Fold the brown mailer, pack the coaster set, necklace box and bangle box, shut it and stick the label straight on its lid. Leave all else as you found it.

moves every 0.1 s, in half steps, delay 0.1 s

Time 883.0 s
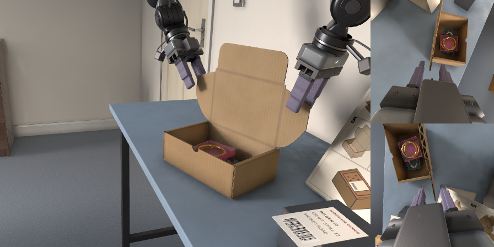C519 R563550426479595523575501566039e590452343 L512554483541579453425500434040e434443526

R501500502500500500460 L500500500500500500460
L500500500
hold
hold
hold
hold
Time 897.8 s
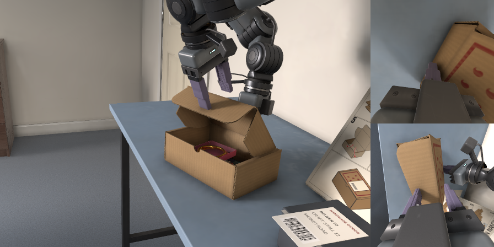C519 R520550433531591528568458560059e572469370 L542584454487598489445483418000e493467472

R503540503
R513538510
R516538513
R509538507
R500540500
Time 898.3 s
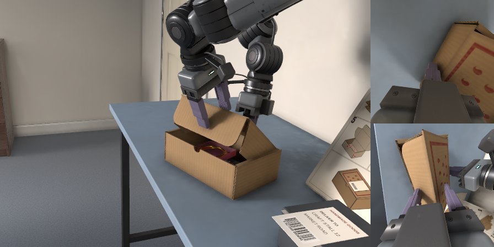C519 R521562434531591527568458560059e567472369 L542584454487598488445483418000e493467472

R495542493
R493538492502500499504
R490524491498500501500
R486512486494500507500
R483512485486500514500
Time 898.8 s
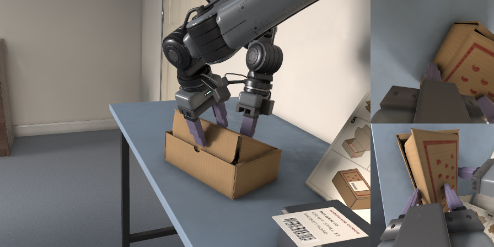C519 R519570432531591528568458560061e563474371 L542584454487598488445483418000e493467472

R487518488480498521500
R490522491479498523500
R493524494481500523500
R496526495485500517500
R499526496491500510500
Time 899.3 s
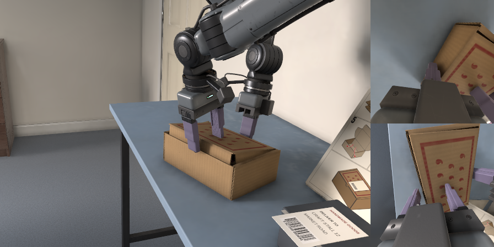C519 R516574430515598513574480565064e555478358 L542584454487598488445483418000e493467472

R499516498
R499506498
hold
hold
R496462491 L506454504e482500541
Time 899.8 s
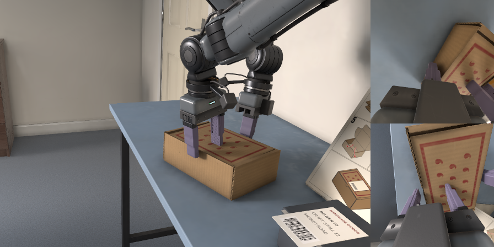C519 R516578430510599509574486566064e551479357 L542584454487598488445483418000e493467472

R498426479 L506410510500498500500e464500572
R523426465 L491400527502496499500e449502578
R547444451 L471408535503494497500e436502577
R562458444 L452422542509484490500e410506576
R560470455503500501460 L438434550513474484500
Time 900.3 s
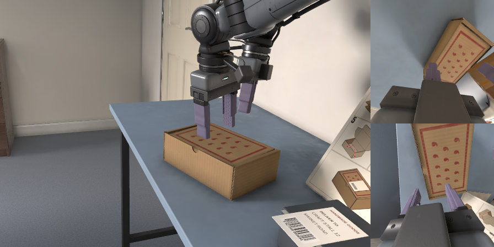C519 R522562420510599509574486566064e557476344 L539561460491599490449487415000e482467488

R514488508516498513460 L431442553514468482500
R464500568530496527460 L429442556515468479500
R450500601540496530500e504506526 L426442559518468480500
R456492607549498526462 L428442558516468481500
R480484607557502520500 L433440554515468479500
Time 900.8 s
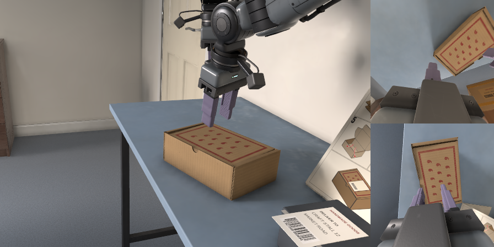C519 R520559432492594533575484564036e561472339 L520545475510599506475508403000e450467505

R499476606563506512500 L434444552516470481500
R529470590566514498500 L457466534510480487500
R557470564567520484500 L487488511
R583476521559528470500
R593480485549532459500 L500500500
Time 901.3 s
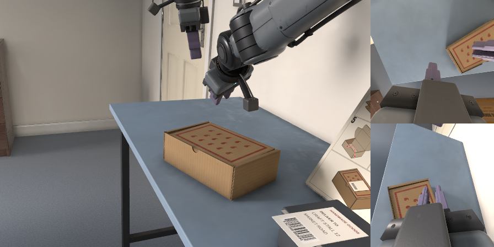C519 R526553455499560580580452537019e557474340 L510535484520597517494518402000e429459512

R588486450537534453500
R580492425526534451500
R566494410513534452500
R553496404505532453500
R538496399500528455500
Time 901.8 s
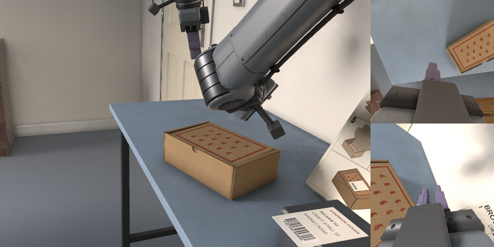C519 R548550438543529585555417500019e543476333 L510535484520597517494518402000e429459512

R527494395496528457500
R518492392492526458500
R508490394488524459500e419494480
R501488394485522461500e407488476
R495488399482520466500e414486482
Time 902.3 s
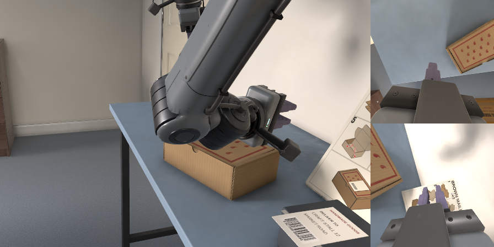C519 R553548409569512571518402499019e525476328 L510535484520597517494518402000e429459512

R495492438489514478500e447492495
Re479500502
R503498501
hold
hold
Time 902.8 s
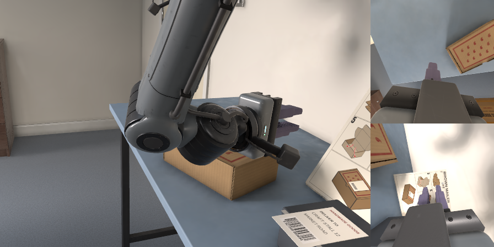C519 R552547399576507565505400504019e513474326 L510535484520597517494518402000e429459512

hold
B499500496
B496498484
B492496469
B488494454
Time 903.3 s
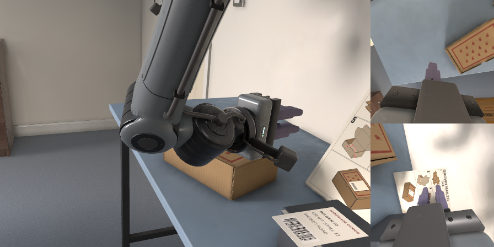C519 R551547395578507562506400504019e511474325 L512535482520597516491518402000e431459512

B486492442
B484491435
B483491433
B483492435
B485492440
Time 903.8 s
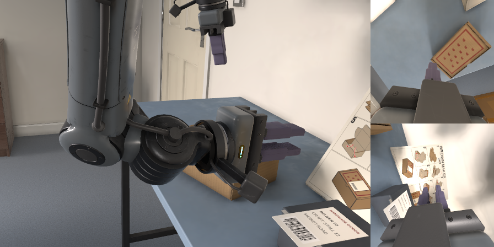C519 R544547370590507543506400503019e490474311 L525535463524597511469518407000e453459511

B488493450
B491495464
B495498481
hold
hold
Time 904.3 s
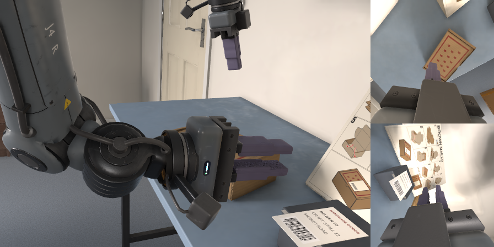C519 R536547355595507529507400502019e472474304 L531535450525597508456518412000e468459508

hold
hold
hold
R500508500e500508500 L500508500e500508500
R500524500e500524500 L500524500e500524500
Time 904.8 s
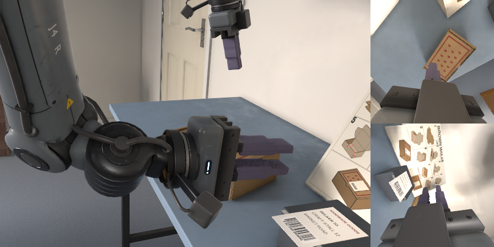C519 R536547356595507530507400502019e472474304 L531535451525597508456518412000e468459508

R500540500e499538503 L500540500e500536500
R500548500e499544509 L500548500e498540501
R500548500e500544511 L500550500e498540501
R501542502e500542504 L498544501e498538501
R500530500e501536487 L500528500e502540499
